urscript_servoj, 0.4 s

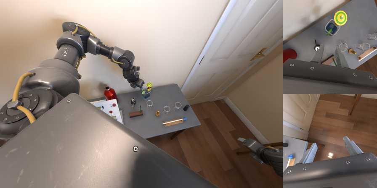R joints 53 67 -73 121 -66 -51 -30, 476 -432 226, 51 -18 -84, -33 -94 0, 81. L joints 93 48 -119 116 -53 -25 -28, 509 301 238, 33 -6 -94, -2 -100 6, 35. Torso joints 906. Base. Head 32 54. Camera 113 37 811, 49 30 -81, 52 -85 0
servoj([0.9308, 1.1623, -1.2791, 2.1199, -1.1460, -0.8924, -0.5176]) # right
rq_move(67) # right
servoj([1.6237, 0.8305, -2.0693, 2.0278, -0.9265, -0.4369, -0.4891]) # left
rq_move(174) # left
set_torso([0.906])
set_base([0.000, 0.000, 0.0000])
set_head([0.5504, 0.9502])

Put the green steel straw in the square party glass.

servoj([0.9283, 1.1636, -1.2782, 2.1131, -1.1362, -0.8890, -0.5292]) # right
servoj([1.5288, 0.9900, -2.1235, 2.2253, -0.7229, -0.6177, -0.8798]) # left
set_base([0.000, 0.000, 0.0002])
set_head([0.5491, 0.9501])
